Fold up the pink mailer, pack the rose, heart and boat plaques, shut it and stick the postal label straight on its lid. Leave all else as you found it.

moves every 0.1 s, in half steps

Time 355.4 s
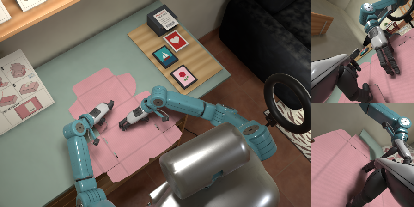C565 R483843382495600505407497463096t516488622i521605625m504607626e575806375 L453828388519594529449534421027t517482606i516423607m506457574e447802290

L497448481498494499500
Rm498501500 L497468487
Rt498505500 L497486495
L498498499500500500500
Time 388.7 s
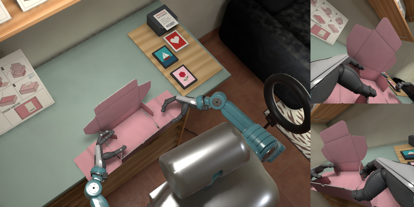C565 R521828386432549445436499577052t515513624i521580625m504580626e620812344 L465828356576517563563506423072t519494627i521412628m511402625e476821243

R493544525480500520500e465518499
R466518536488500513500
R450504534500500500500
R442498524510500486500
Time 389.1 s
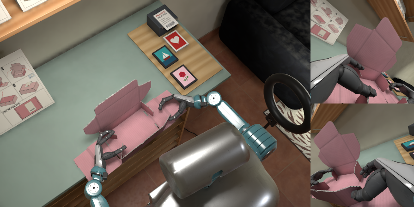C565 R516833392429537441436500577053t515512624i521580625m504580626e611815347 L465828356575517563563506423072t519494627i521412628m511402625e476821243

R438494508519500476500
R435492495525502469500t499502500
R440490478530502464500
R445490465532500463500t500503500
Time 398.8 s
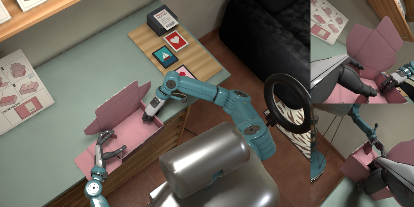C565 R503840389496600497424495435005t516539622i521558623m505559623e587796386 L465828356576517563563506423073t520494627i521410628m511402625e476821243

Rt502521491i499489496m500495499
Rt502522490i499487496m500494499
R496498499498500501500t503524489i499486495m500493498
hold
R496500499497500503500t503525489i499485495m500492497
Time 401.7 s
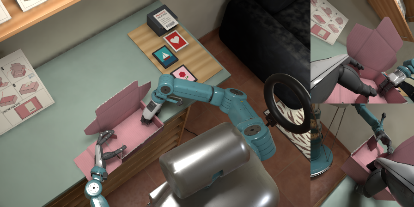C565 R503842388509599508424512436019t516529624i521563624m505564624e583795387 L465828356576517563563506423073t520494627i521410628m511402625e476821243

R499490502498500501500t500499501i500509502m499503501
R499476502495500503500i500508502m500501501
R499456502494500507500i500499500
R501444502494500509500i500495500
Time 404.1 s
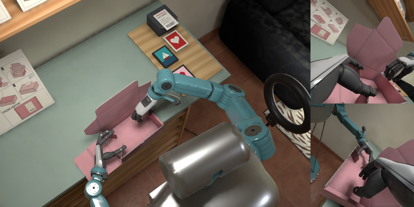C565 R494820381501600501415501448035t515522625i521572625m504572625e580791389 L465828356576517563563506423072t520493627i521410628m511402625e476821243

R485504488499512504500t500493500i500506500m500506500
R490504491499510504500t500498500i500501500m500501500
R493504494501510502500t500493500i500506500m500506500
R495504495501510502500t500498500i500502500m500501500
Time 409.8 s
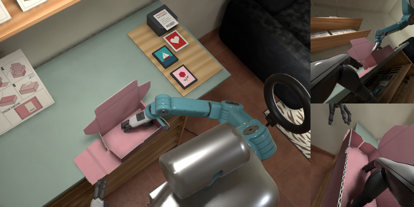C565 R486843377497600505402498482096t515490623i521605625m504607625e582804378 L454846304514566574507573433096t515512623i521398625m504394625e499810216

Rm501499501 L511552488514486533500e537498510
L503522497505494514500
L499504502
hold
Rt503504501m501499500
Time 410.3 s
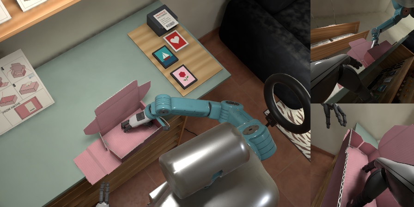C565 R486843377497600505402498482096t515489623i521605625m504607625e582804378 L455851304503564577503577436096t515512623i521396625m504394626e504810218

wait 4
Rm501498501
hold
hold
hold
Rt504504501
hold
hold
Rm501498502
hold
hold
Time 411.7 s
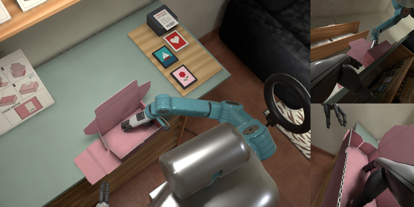C565 R486843377496600505402497482096t515489623i521605625m504607626e582804378 L455851304504564577503577436096t515512623i521396625m504394626e504810218

hold
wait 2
Rm501498500 L499522504506494502500e499506510
L499544510512490503500e498514522
L500562516517484507500e494522538
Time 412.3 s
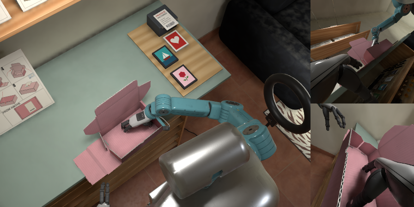C565 R486843377496600505402497482096t515489623i521605625m504607625e582804378 L455855305500560580504580440096t515512623i521396625m504394626e504811220

L494570523519480507500e494530556
L484548537515484506500e490530561
Rt503504501 L473518549508488502500e487524548
L476490543504492501500
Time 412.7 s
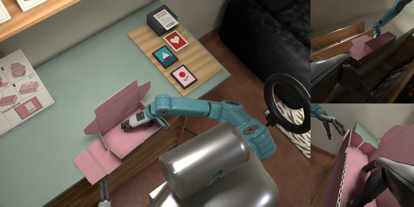C565 R486843377497600505402498482096t516489622i521605625m504607625e582804378 L451865312488551585507586450096t515512623i521396625m504394626e502817232

Rm500498501 L486472529502494501500i500499500m500501500
L493454517498496499500
L499442510t500498501i500501500m500502499e513484466
L504436509496504499500t500494502i500503501m500501500e499480450
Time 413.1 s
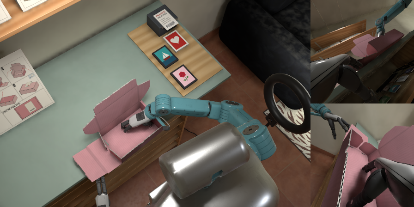C565 R486843377497600505402498482096t515489622i521605625m504607625e582804378 L449857316485551585509586450096t515512623i521395625m504395626e504816230

L508436510496508499500t500488503i500506502m500502500e480478443
Rm501497501 L510436515494512500500t500483503i500510503m500504501e467478446
L513436520492516500500t500482502i500512502m500505500e450478448
L514438526492522500500t501477501i500515502m500507500e432480453
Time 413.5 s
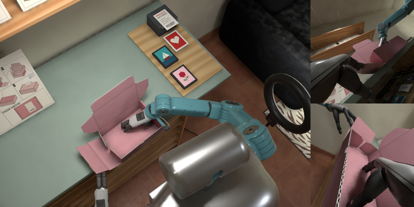C565 R486843377497600505402498482096t515489622i521605625m504607625e582804378 L451842320493555583505583445075t515494627i521407628m504401626e497811217

L514440533492526500500t501481499i500511501m500506500e412482465
L515444539489528501500t501484498i500509500m500506500e392482478
L515450545487532501500t501492497i500505498m500504499e372478493
L515458552489538501500t499516498i501492496m500507499e361478519
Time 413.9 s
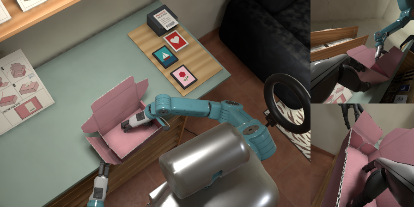C565 R486843377497600505402498482096t515489622i521605625m504607625e582804378 L456830327510562578492578439042t516473625i520423628m504409626e474806212

L514464557489542501500t499508499i501501496m500517499e366482545
L510474563489544503500t499510500i501497497m500509500e380488570
L508484564491546504500t500506500i501495498m500501500e400492590
L508492564490546506500t500508500i500490500m500494500e422496600
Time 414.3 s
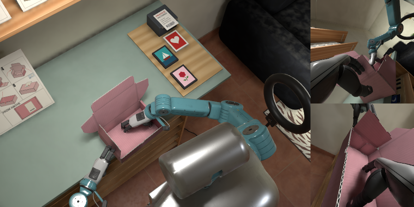C565 R486843377497600505402498482096t515489622i521605625m504606625e582804378 L459824340532568566470573439050t515486625i521422623m504420625e448803226

Rm500497501 L508500562485542509500t500502500i500493501m500498500
L511512559482538514500t500501500i500494501
L510520550479532517500t500499500i500499501m501500500
L507520537478524519500t500499500i500503502m500500501
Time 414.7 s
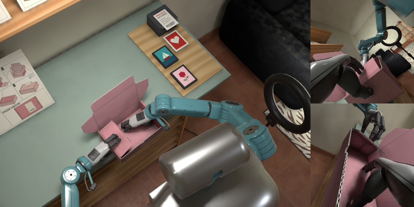C565 R486843377497600505402498482096t515489622i521605625m504606625e582803378 L462826351542579546446562443058t515489625i521414624m504418625e436802247

L504516524481518518500i500504501
L501510513489510512500
Lt500497500m500501500
Lt500493499i500503500m500502499
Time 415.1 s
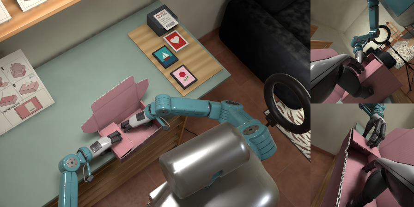C565 R486843377497600505402498482096t515489622i521605625m504606625e582803378 L462828353538586535436552443055t515488625i521418625m504418626e433800255

Rt504504501
Lt500493500i500503500m500504500
Rm501497502 Lt500494500
Lt500495500i500501500m500502500
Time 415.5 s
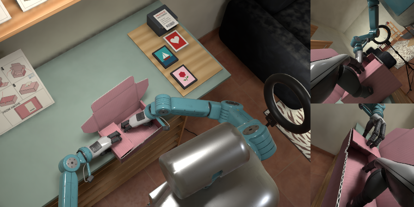C565 R486843377497600505402498482096t515489622i521605625m504606625e582803378 L462829353538586535437552443052t515487624i521421625m504419625e433800255

Lt500497500i500499500
Rm501497501
Lt500498500
Li500499500m500501500
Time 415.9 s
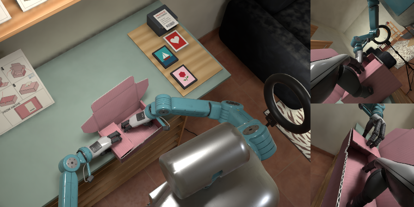C565 R486843377496600505402497482096t515489622i521605625m504606626e582804378 L462828353538586535437552443053t515487625i521420625m504419625e433800255

hold
Lt500498500
Li500499500
hold
Rm501498500 Lt500498500
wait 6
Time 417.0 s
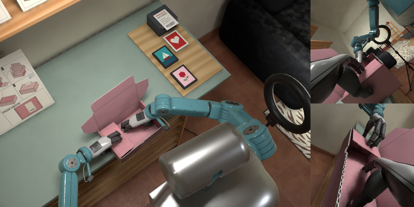C565 R486843377497600505402498482096t515489622i521605625m504607625e582803378 L462828353538585535437552443054t515488625i521419625m504419625e433800255

L502506507491502510500t500497500i500501500
L504512509482504520500t500492499i500504500m500502500
Rm500497501 L504518509473504530500
L504524509468504535500m500502500
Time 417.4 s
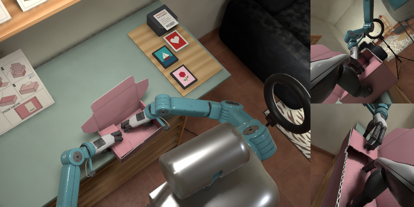C565 R486843377497600505402498482096t515489622i521605625m504607625e582803378 L462831354524595521428532438048t516484624i521422625m504420625e430796259

L504528509468502535500t499495500m500502500
L502530507471500534500t499494500i500503500m500504500
L501532504475500531500
L499530502479500525500t500494500i500504500m500504500
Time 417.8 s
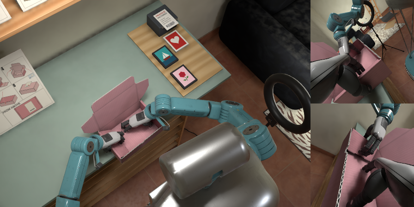C565 R486843377497600505402498482096t515489622i521605625m504607625e582803378 L462836354503600503424504435043t515482624i521424625m504423625e429793270

Rm501497502 L494524500488500515500t500493500i500504500m500503500
L488516499494500507500t501493499i500505499m500504500
L490510499t501492498i499506499m500504499
L494504500501500498500t500492498i499507499m500505499
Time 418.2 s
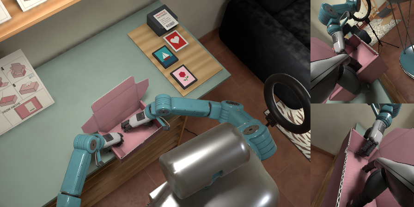C565 R486843377496600505402497482096t515489622i521605625m504606626e582803378 L460840353496600497424495435033t516475624i521428625m504427625e429792272

L496502501503500497500i499507499m500505499
Lt500493499i500506499
L498500501502500499500t500492499i500506499m500504500
Lt500490498i500506499
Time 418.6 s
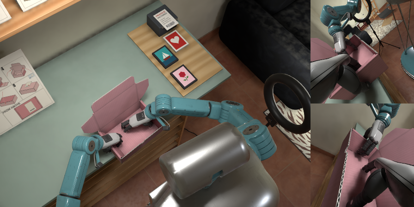C565 R486843377496600505402497482096t516489622i521605625m504606626e582804378 L460840353498600499424497435025t516472623i521432624m504431625e429793271

Rm501497500 L498500501502500499500t500489498i500507499m500504500
L498500501503500497500t500488497i500509498m500505499
Lt500487497i500510498m500506499
L499500502501500498500t500485496i500510497m500506498
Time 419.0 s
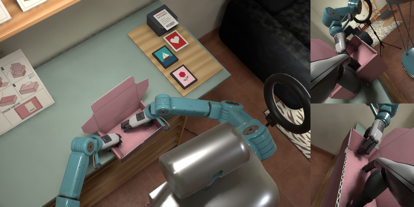C565 R486843377497600505402498482096t515489622i521605625m504606625e582803378 L459840353499600500424499435022t516471624i521434625m504433625e429793270

L500500500501500498500t500484495i499510497m500506498
Rm500497501 L498500499501500496500t500482495i499511497m500507498
Li499512497
L498500501502500499500t501481494
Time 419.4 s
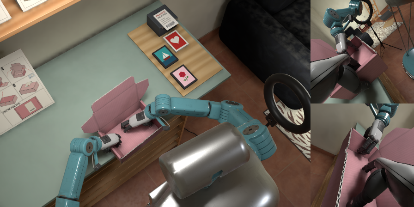C565 R486843377497600505402498482096t515489622i521605625m504607625e582803378 L459840353501600501424501435021t516470624i521434625m504434625e429793269

L498500501502500499500t501479493i500514496m500508497
L498500501503500497500
L498500501t501477492i500516495m500510497
hold
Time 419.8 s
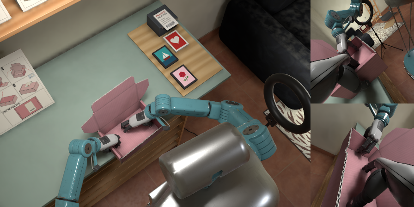C565 R486843377497600505402498482096t515489622i521605625m504606625e582803378 L459840353503600502424504435015t516468623i521438624m504437624e429793268

Rm501497502 L499500502502500499500t501476491i499515494m501508497
L499498502503500497500t501475491i499514495m501507498
Lt501475491i499514495m500507498
L505498505t501476490m500506498
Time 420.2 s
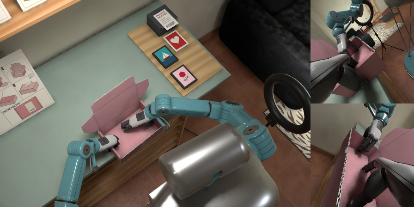C565 R486843377496600505402497482096t515489622i521605625m504606626e582803378 L458840352503600503424505435004t516463623i521444623m504443623e428793267

Lt501475489i499513495m500506498
Lt501474489
hold
hold
hold
Rm501498500
Lm500505497
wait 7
Lt501474488i500511496m501506497
hold
hold
hold
Rm501498502
hold
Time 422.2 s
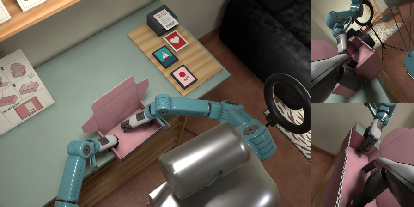C565 R486843377497600505402498482096t515489622i521605625m504606625e582803378 L458840352504600503424505435004t515463623i520445623m505444623e428793267

hold
Rm501498501
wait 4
Rm501498500
hold
hold
hold
Rm501498501
hold
hold
Lt500474488i501510495m500507496
hold
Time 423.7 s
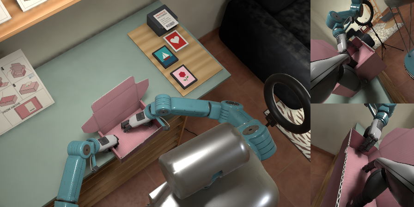C565 R486843377497600505402498482096t515489622i521605625m504606625e582803378 L458840352504600503424505435004t515463623i520445623m505444623e428793267

hold
Li499508496
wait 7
Rm501498502
hold
hold
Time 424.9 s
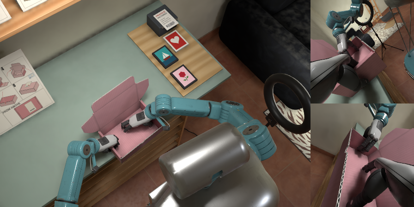C565 R486843377496600505402497482096t515489622i521605625m504606626e582804378 L458840352503600503424505435004t515463623i521444623m505444623e428793267

Rm501499501
hold
hold
hold
Rm501499500
hold
Li500508497m500508495
hold
hold
hold
hold
hold
hold
hold
hold
hold
hold
Li499507498
hold
Rm501499501
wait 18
Lm500509494
hold
hold
hold
hold
Rm501500500
hold
hold
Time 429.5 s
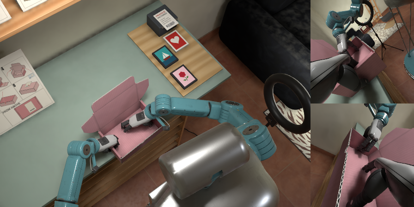C565 R486843377497600505402498482096t515489622i521605625m504606625e582803378 L458840352504600503424505435004t515463623i521444624m503444622e428793267

hold
hold
hold
hold
Rm501499501
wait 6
Rm501499502
hold
hold
hold
Rm501500500
hold
hold
hold
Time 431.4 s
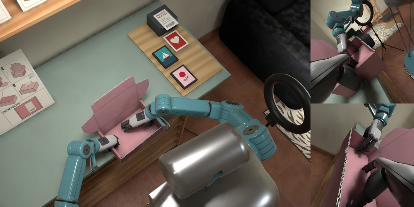C565 R486843377496600505402498482096t515489622i521605625m504606625e582804378 L458840352504600503424505435004t515463623i521444624m503444622e428793267

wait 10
Rm501500500
hold
hold
hold
hold
hold
hold
hold
hold
Lt499475488m502510494
hold
hold
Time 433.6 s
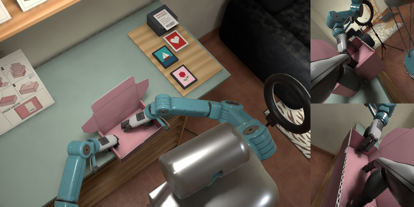C565 R486843377497600505402498482096t515489622i521605625m504606625e582803378 L458840352504600503424505435004t515463623i521444624m505444622e428793267

hold
Rm501499501
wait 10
R507522498 L505498505500502500500
R504508499 L503490503497502503500
R503490503m501499502 L502482501494500507500
R501454502t503503500 L500482500
